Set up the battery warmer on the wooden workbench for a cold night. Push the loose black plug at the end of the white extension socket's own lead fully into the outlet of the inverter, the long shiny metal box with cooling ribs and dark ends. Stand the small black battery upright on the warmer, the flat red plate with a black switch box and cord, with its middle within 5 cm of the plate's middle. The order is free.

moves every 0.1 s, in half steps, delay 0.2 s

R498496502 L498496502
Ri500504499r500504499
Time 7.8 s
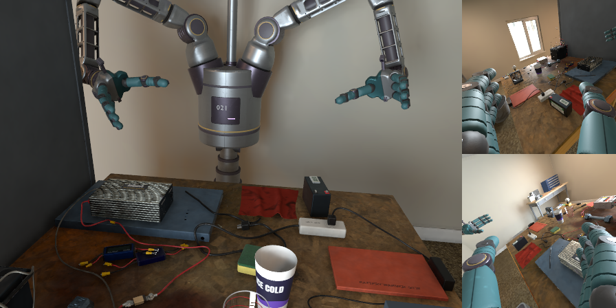C521 R414569564576514437438541433202t500381732i537616735m500616735r463616735e348461677 L631564573440513421424522561202t500620732i537383734m500383734r463383734e644453675

Ri500517493r500517493
Ri500528487r500528487
Ri500537478r500537478
Ri500527482r500527482
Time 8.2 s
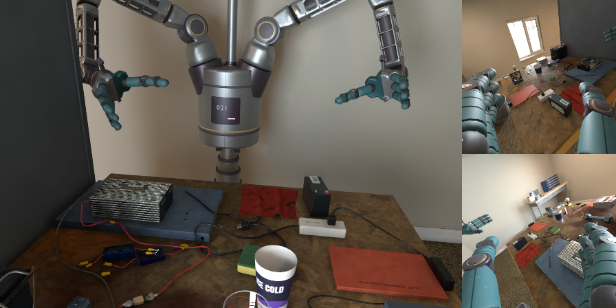C521 R414569564576514437437541434202t500381732i537632729m500616735r463632729e348461677 L630564573440513421424522561202t500620732i537383734m500383734r463383734e644452675

Ri500520485r500520485
Ri500511491r500511491
hold
hold
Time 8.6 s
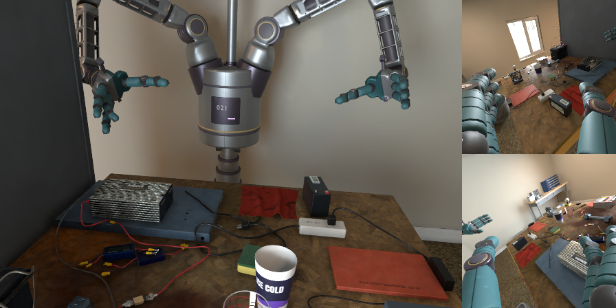C521 R414569564576514437437541434202t500380732i537662708m500616735r463662708e348461677 L630564573440513421424522561202t500620732i537383734m500383734r463383734e644452675

Re491512507
Re479522524
R498498504e472530535
Re470534538
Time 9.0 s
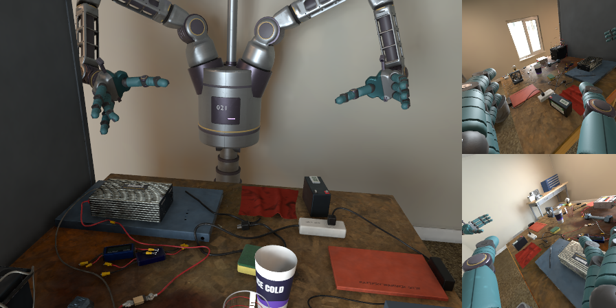C521 R415569564576514437438541433202t500381732i537664706m500616735r463664706e346463679 L631564573440513421424522561202t500620732i537383734m500383734r463383734e644452675

Re468536542 L498496502
Re470538539
Re472540539
Re472542539
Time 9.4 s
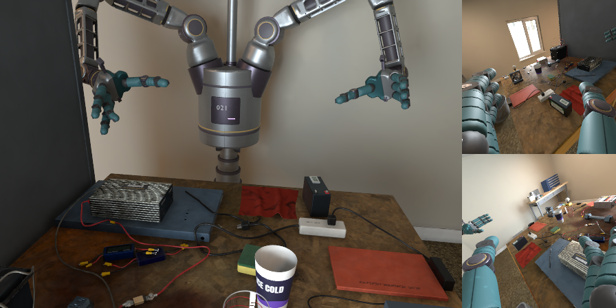C521 R415569564576514437438541433202t500381732i537664706m500616735r463664706e340469687 L631564573440513421424522561202t500620732i537383734m500383734r463383734e644453675

Re474544539
Re474546541
Re476550539
Re478548537
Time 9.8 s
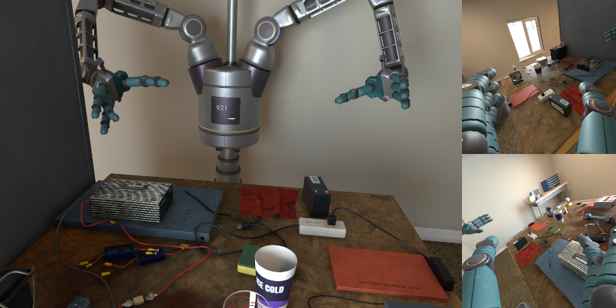C521 R415569564576514437438541433202t500381732i537664706m500616735r463664706e335477696 L630564573440513421424522561202t500620732i537383734m500383734r463383734e644453675

Re481548532
Re482550536
Re484550534
Re485552532
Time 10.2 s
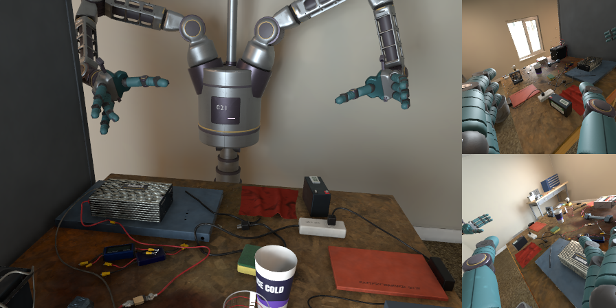C521 R415569564576514437438541433202t500381732i537664706m500616735r463664706e332483702 L630564573440513421424522561202t500620732i537383734m500383734r463383734e644453675

Re487552530
Re489552527
Re491550525
Re491554527
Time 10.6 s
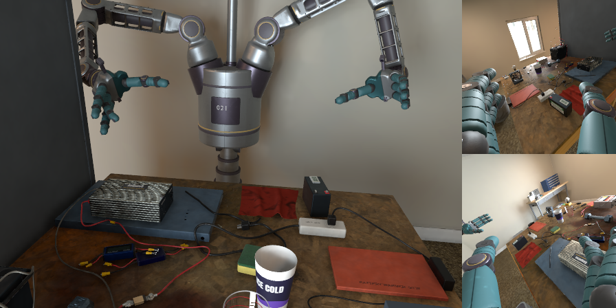C521 R414569564576514437437541434202t500381732i537664706m500616735r463664706e329493709 L630564573440513421424522561202t500620732i537383734m500383734r463383734e644453675

Re493554525
Re494550523
Re496550521
Re496552523
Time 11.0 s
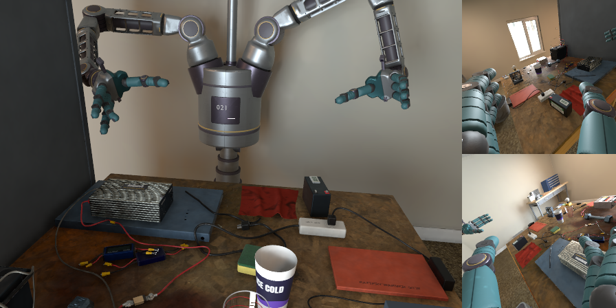C521 R414569564576514437437541433202t500381732i537664706m500616735r463664706e328504715 L630564573440513421424522561202t500620732i537383734m500383734r463383734e644453675

Re498552518 Le500502498
Re500550518
Re502552514
Re502548516
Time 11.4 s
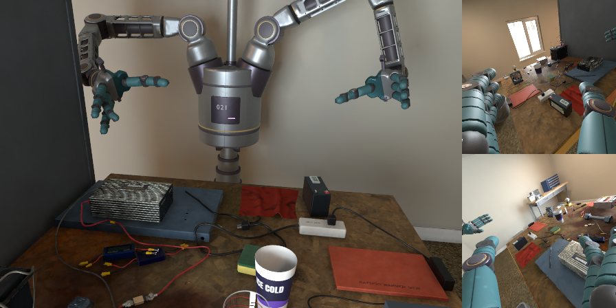C521 R414569564576514437437541433202t500381732i537664706m500616735r463664706e327512719 L630564573440513421424522561202t500620732i537383734m500383734r463383734e644452675

Re503548512
Re504548516
Re506552513
Re507554509
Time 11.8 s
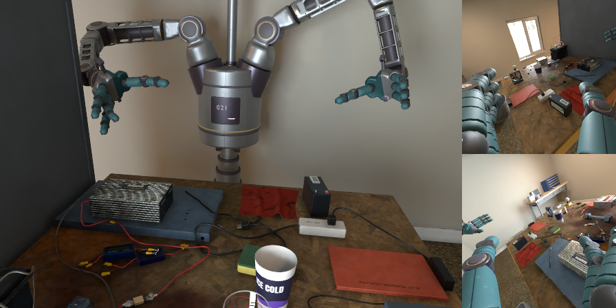C521 R414569564576514437437541434202t500381732i537664706m500616735r463664706e328523723 L630564573440513421424522561202t500620732i537383734m500383734r463383734e644452675

Re507550511
Re509552509
Re509548509
Re511552509
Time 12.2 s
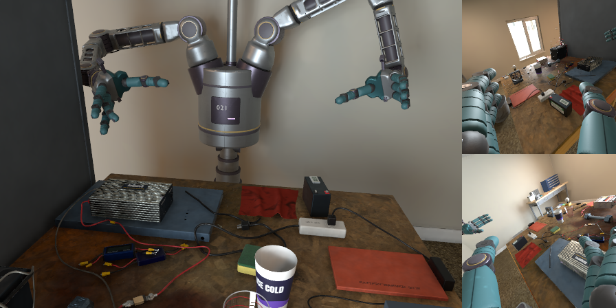C521 R414569564576514437437541434202t500381732i537664706m500616735r463664706e329533726 L630564573440513421424522561202t500620732i537383734m500383734r463383734e644452675

Re513554509
Re515556504
Re515554506
R500498504t500501500m500499500e517554504 Lt500499500i500501500m500501500r500501500
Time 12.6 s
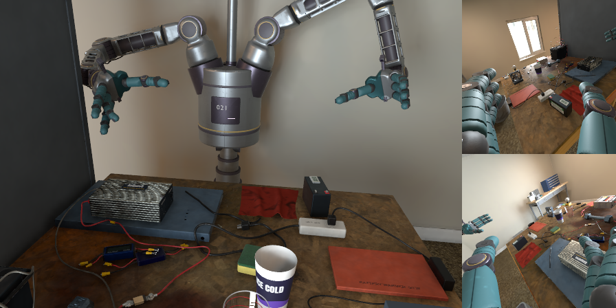C521 R414569564576514437437541434202t500381732i537664706m500616735r463664706e331540728 L630564573440513421424522561202t500620732i537383734m500383734r463383734e644452675

R517496504500502500500t500507500m500494500e511534505 L498496500t500493500i500507500m500507500r500507500
R539496506500504502500t500512500m500488500e502508504 L494496499502498500500t500488500i500512500m500512500r500512500
R569496507501508506500t500511500m500489500 L491496495504496500500t500489500i500512500m500512500r500512500
R591496508501512508500t500509499m500489499 L487494493506494499500t500491500i500511500m500511500r500511500
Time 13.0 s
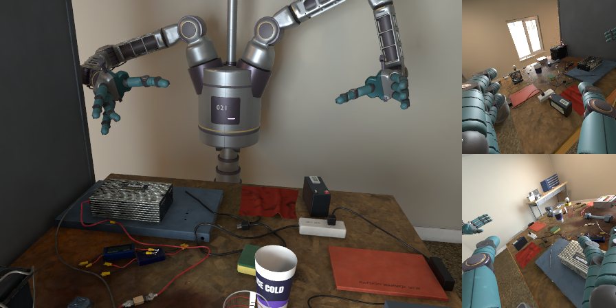C521 R418569564575515436436541434194t500387732i537664706m500610735r463664706e333549730 L630564573441514421424522561194t500613732i537390735m500390735r463390735e643452675

R608498510501514510500t500507500m500489500 L483496490508494499500t500493500i500511500m500511500r500511500
R612498510501514510500t500506500m500489500 L480496486510492499500t500494500i500511500m500511500r500511500
R604502499501514510500t500506500m500488500 L478494482512490499500t500494500i500511500m500511500r500511500
R599508485501514510500t500507500m500489500 L472494481514490498500t500493500i500511500m500511500r500511500
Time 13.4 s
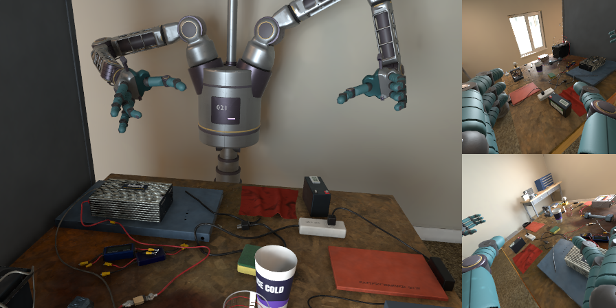C521 R438569564568519429428537441170t500397732i537664706m500595735r463664706e329535724 L627564570445518419421519558170t500603732i537405735m500405735r463405735e640448675

R589512472501512510500t500508500m500489500e506374350 L470492479516490496500t500492500i500511500m500511500r500511500
R582516461503510510500t500508499m500488500e521386341 L467494477516488496500t500491499i500511500m500511500r500511500
R576516455503510510500t500508499m500488500e537404339 L467494475518488496500t500491499i500511500m500511500r500511500
R578518455503510510500t500508500m500488500e551422340 L465492474518486498500t500491499i500512500m500512500r500512500
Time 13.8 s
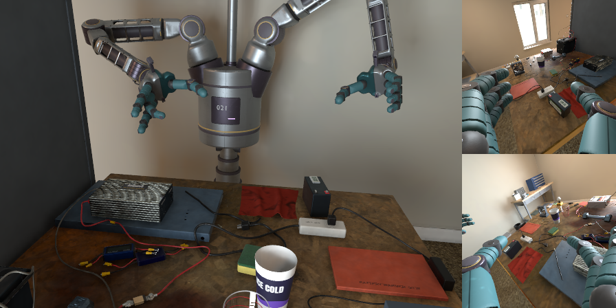C521 R455572560561522424422533447151t500405733i537664706m500584735r463664706e328518705 L623564566451526417417515554151t500596733i537416735m500416735r463416735e636441674

R582518459503512510500t500509500m500488500e563434340 L463492474518486498500t500490500i500512500m500512500r500512500
R590514462503512510500t500510500m500488500e577446341 L461492474520486498500t500489500i500512500m500512500r500512500
R599512469503512512500t500510500m500488500e588460346 L459492470522486496500t500489500i500512500m500512500r500512500
R604508477503512512500t500510500m500495500e596468353 L458492468522484496500t500489500i500505500m500505500r500505500
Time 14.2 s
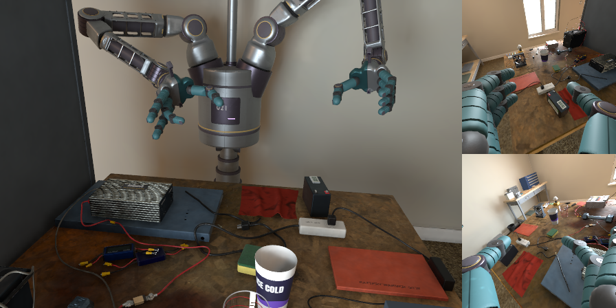C521 R474576549553525419416529454123t500415732i537664706m500567735r463664706e340504667 L615564559460538416411508546123t500584732i537432735m500432735r463432735e626430674

R607506486505512510500t500510500m500495500 L458492468522484496500t500489500i500505500m500505500r500505500
R610502496505512510500t500510500 L459490470522484496500t500489500i500503500m500503500r500503500
R613498506503510510500t500510500 L458492468522484496500t500488500
R612494516503510510500t500511500 L456492469520484498500t500498500
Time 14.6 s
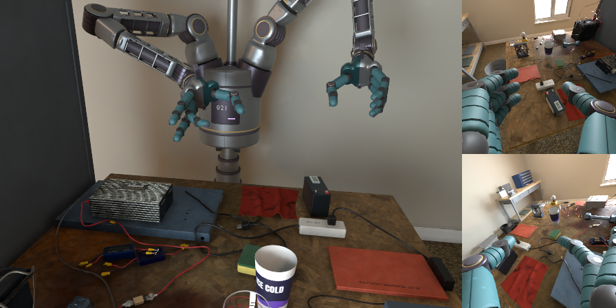C521 R496578544545529416411525461105t500426732i537664706m500560735r463664706e359502640 L607564552471551419407504536103t500571732i537439735m500439735r463439735e616421674

R611490524503512510500t500502500i500499501m500495500r500499501 L456492469520484498500t500490499i500507499m500507499r500507499
R608486534503512510500t500509499i500493506m500482497r500493506e633512409 L458492468520484496500t500497500i500501500m500501500r500501500
R606484545501512510500t500503500i500499500m500501500r500499500 L459494470522484496500t500492500i500503500m500503500r500503500
R596482554501512510500t500504500i500501499r500501499 L457496473522484496500t500499500i500497500m500497500r500497500
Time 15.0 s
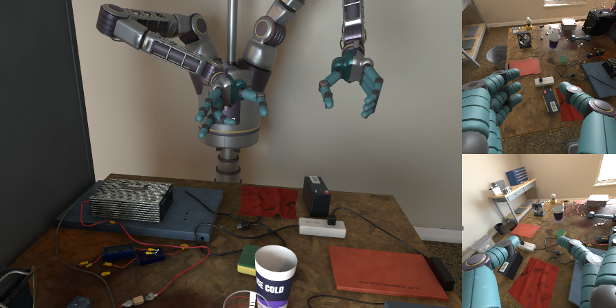C521 R519577548537532413407520468091t500434732i537663708m500553734r463663708e384504619 L599564545481563424403500525090t500562732i537444734m500444734r463444734e608416673

R591476558501512508500 L459498474520484498500
R571478557501512508500t500501500m500504500 L464502482516486498500t500501500
R554482550501510508500 L472504487512490497500i500499500m500499500r500499500
R543484546501510506500 L477504492510492497500
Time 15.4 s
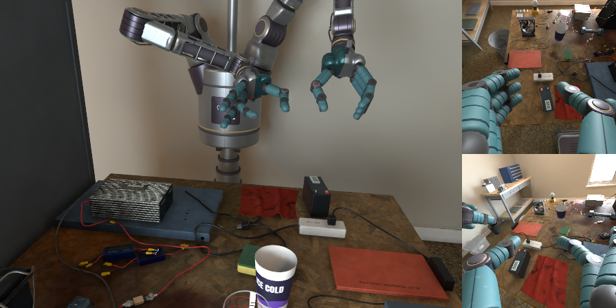C521 R536573558528535411404515476092t500438732i537664707m500558735r463664707e411506607 L591566540489573433401498514091t500561732i537442734m500442734r463442734e601414668

R543484542501510506500 L477502492510492497500
R552490537501510506500e601522483 L479506492510492499500
R559494528501510508500 L479508492510492499500
R567502521501510508500 L481510494510492497500
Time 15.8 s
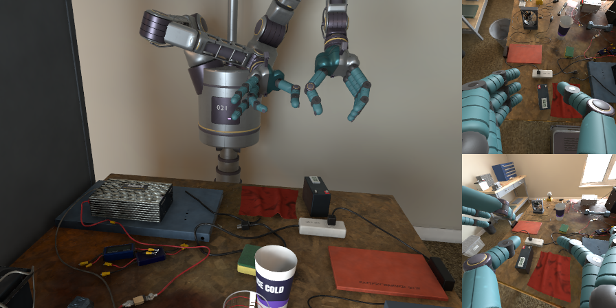C521 R546571566521537409402511482092t500438732i537664707m500559734r463664707e430508603 L587568538494578438400498508091t500561732i537441734m500441734r463441734e593412662

R583506509501512508500 L479510496510492497500
R596516497501514508500e639528505 L477512496510492497500
R605524488499514508500 L484512500508492497500
R599530485501510508500 L486510500508494497500
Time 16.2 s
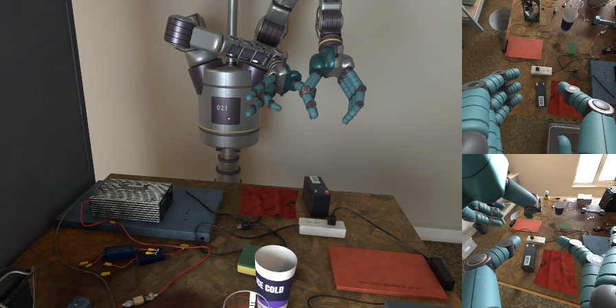C521 R562573568510539408400505492092t500438732i537664707m500559734r463664707e456512602 L583571537498582443400499502091t500561732i537441734m500441734r463441734e584411656

R579522487501506506500e589526518 L488506501
R551514492500502502500e554522514 L490504501504498498500
R524506497 L492500503502498498500
R504500500500496498500
